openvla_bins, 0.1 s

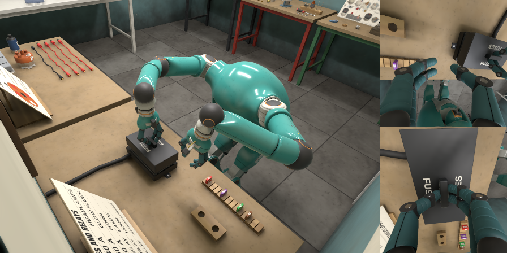R -158 57 1031, 0 73 68, 75 -45 49, 10, tips 0 -13 145, 12 14 146, -12 14 146. L -1 112 905, -27 61 74, -73 -63 26, 26, tips 0 22 145, 12 -21 146, -12 -20 146. Base. Camera 1641, 6 -76 -65

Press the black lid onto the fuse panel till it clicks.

128 128 128 128 128 128 0 128 128 128 128 128 128 128 128 128 128 128 128 128 128 128 52 128 128 128 128 128 128 128 128 128 128 128 128
